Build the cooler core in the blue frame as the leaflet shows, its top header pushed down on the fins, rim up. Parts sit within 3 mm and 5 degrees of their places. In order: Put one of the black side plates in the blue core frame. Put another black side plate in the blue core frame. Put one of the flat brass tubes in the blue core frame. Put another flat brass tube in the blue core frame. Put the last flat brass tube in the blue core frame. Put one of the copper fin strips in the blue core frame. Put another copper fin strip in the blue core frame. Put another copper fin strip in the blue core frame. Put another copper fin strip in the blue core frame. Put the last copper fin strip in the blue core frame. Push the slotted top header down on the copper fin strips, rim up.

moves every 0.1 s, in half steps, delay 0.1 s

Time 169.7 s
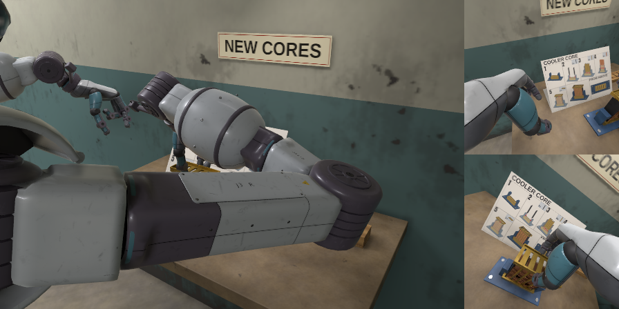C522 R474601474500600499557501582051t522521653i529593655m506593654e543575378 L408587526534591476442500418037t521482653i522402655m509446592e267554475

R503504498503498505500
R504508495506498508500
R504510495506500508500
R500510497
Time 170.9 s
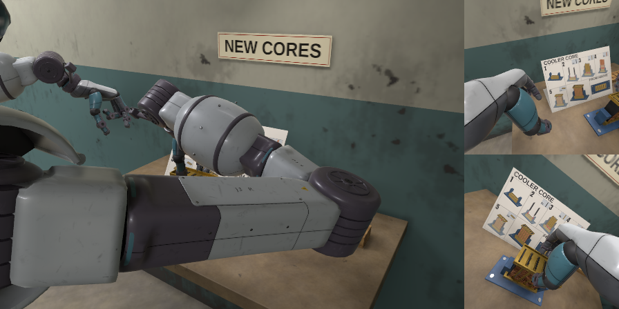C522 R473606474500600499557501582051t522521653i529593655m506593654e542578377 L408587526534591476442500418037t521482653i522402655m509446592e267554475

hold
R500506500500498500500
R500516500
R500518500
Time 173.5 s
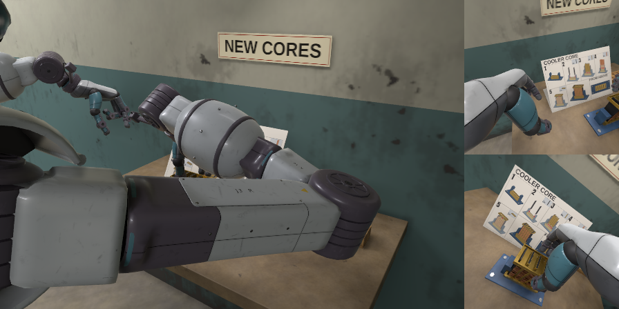C522 R474604474500600499556501583072t521512653i530605655m505605654e543576377 L408587526534591476442500418037t521482653i522402655m509446592e267554475

R542424473503500505500t500489500i500511500m500511500
R569438456506500508500t500490500i500510500m500510500
R584456445508500511500t500493500
R592474439508502514500e540494366
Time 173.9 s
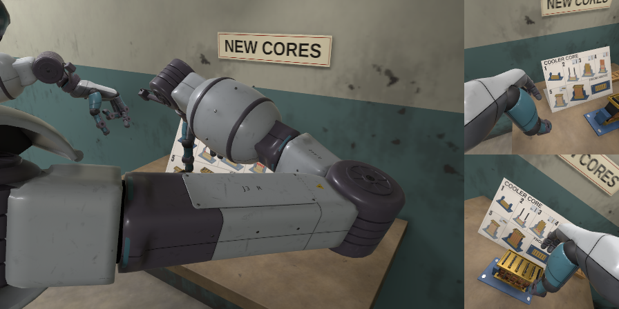C522 R485592466495600503556500583097t521499653i530617655m505617654e549572362 L408587526535591476442500418037t521482653i522402655m509446592e267554475

R595480440509502513500e532492359
R593482441510500515500e523492353
R592484439510500515500e515492352
R594484438509500516500e507486355
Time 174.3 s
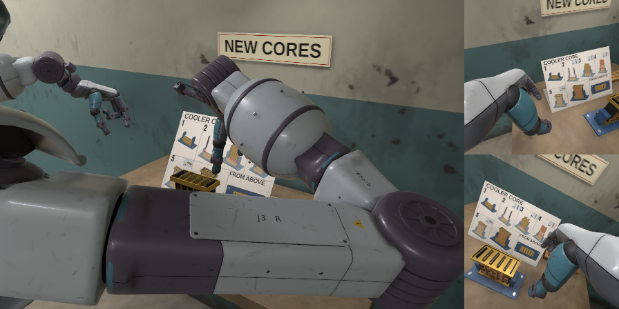C522 R504588455485598510556500583099t521498653i530618655m505618654e555570333 L408587526535591476442500418037t521482653i522402655m509446592e267554475

R595484440510502515500e499480358
R595482440512502516500
R594484438512502516500
R594484438510500515500
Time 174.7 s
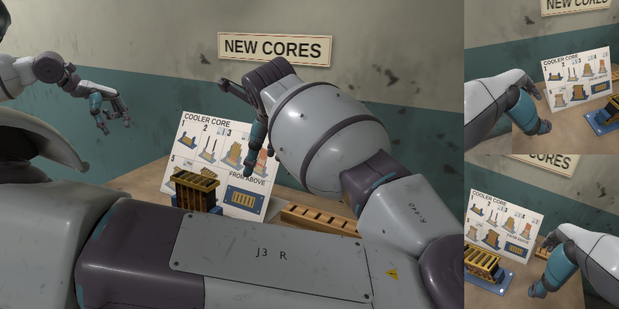C522 R522584443475595517557500582099t521498653i530618655m505618654e554566305 L408587526535591476442500418037t521482653i522402655m509446592e267554475

R592486439509500513500
R591494442508500514500
R587506446506502513500
R561524461506502508500
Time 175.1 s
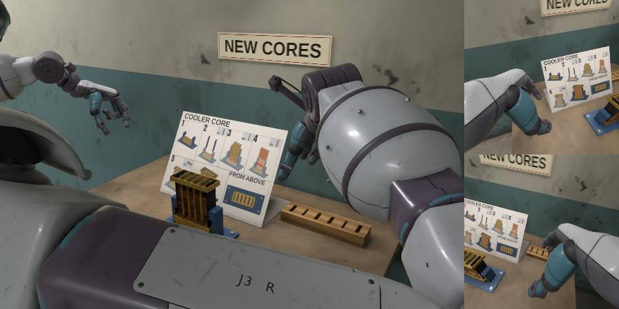C522 R540583431466591522557501582099t521498653i530618655m505618654e549559285 L408587526535591476442500418037t521482653i522402655m509446592e267554475

R532534480
R510528493
hold
hold
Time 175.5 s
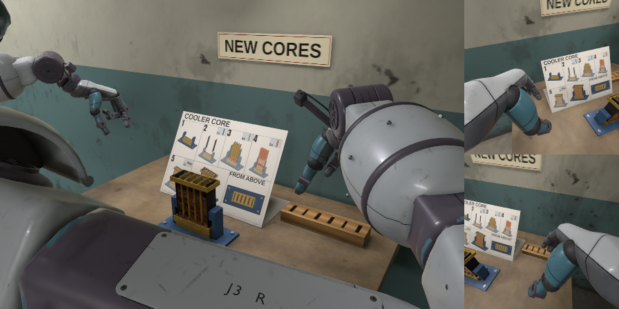C522 R545588429465590524557501582099t521498653i530618655m505618654e547558280 L408587526534591476442500418037t521482653i522402655m509446592e267554475

R500500500
hold
hold
hold
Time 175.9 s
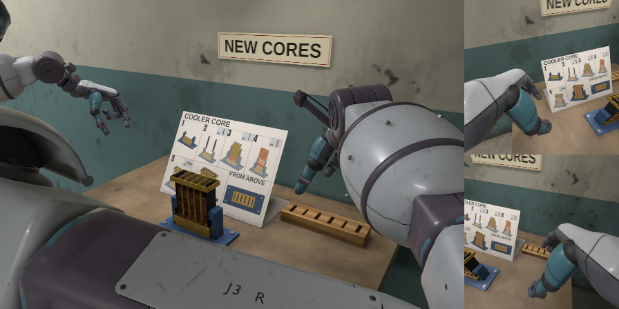C522 R545588429465590524557500582099t521498653i530618655m505618654e547558280 L408587526534591476442500418037t521482653i522402655m509446592e267554475

hold
hold
hold
hold
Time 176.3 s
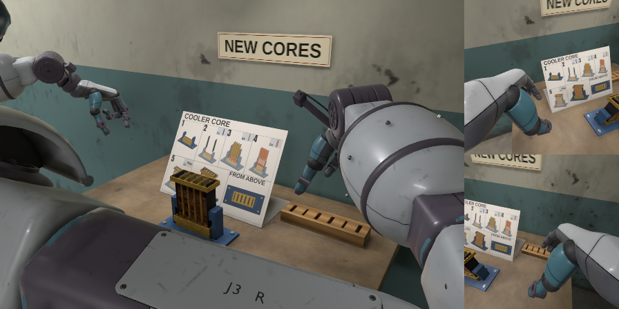C522 R545588429465590524557500582099t521498653i530618655m505618654e547558280 L408587526534591476442500418037t521482653i522402655m509446592e267554475

done
